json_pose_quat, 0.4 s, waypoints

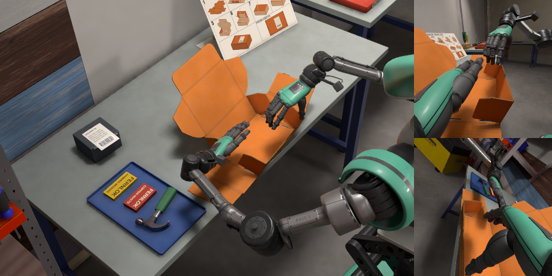R 509 -5 913, 6 19 -98, 23 95 20, 96, tips 15 -12 123, 21 106 124, 4 106 125, -12 106 122, -28 104 103. L 532 171 873, -37 -61 -70, -51 76 -40, 30, tips 55 -104 74, 27 -143 97, 4 -154 102, -18 -145 97, -40 -124 85. Base. Camera -291 1026 2140, 54 -46 -70, -70 -72 -6
{"right": {"position": [0.509, -0.005, 0.913], "rotation": [0.017, 0.116, 0.988, 0.097], "gripper": 0.096, "thumb": [0.015, -0.012, 0.123], "index": [0.021, 0.106, 0.124], "middle": [0.004, 0.106, 0.125], "ring": [-0.012, 0.106, 0.122], "little": [-0.028, 0.104, 0.103]}, "left": {"position": [0.532, 0.171, 0.873], "rotation": [0.269, 0.197, -0.900, 0.282], "gripper": 0.030, "thumb": [0.055, -0.104, 0.074], "index": [0.027, -0.143, 0.097], "middle": [0.004, -0.154, 0.102], "ring": [-0.018, -0.145, 0.097], "little": [-0.040, -0.124, 0.085]}, "base": [0.000, 0.000, 0.000]}

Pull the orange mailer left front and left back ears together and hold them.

{"right": {"position": [0.595, 0.001, 0.895], "rotation": [0.000, 0.010, 1.000, 0.019], "index": [0.021, 0.105, 0.124], "ring": [-0.012, 0.107, 0.122]}, "left": {"position": [0.532, 0.171, 0.872], "thumb": [0.055, -0.104, 0.075], "index": [0.027, -0.144, 0.096], "middle": [0.005, -0.154, 0.101], "ring": [-0.018, -0.146, 0.097], "little": [-0.041, -0.125, 0.084]}}
